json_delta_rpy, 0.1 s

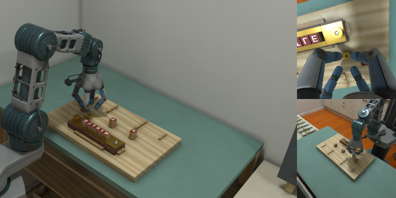R 549 129 91, 0 0 -100, 74 67 0, 35, tips 0 -27 157, 28 0 157, 0 27 157, -27 0 157. Camera -205 -935 956, 61 59 -53, 74 -67 10

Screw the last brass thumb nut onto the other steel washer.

{"arm": {"position": {"x": -0.1, "y": 0.0, "z": -9.7}, "grip": 0.18, "thumb": {"thumb_x": 0.0, "thumb_y": 1.4, "thumb_z": -1.1}, "index": {"index_x": -3.6, "index_y": 0.0, "index_z": -2.1}, "middle": {"middle_x": 0.0, "middle_y": -3.6, "middle_z": -2.1}, "ring": {"ring_x": 3.6, "ring_y": 0.0, "ring_z": -2.1}}}
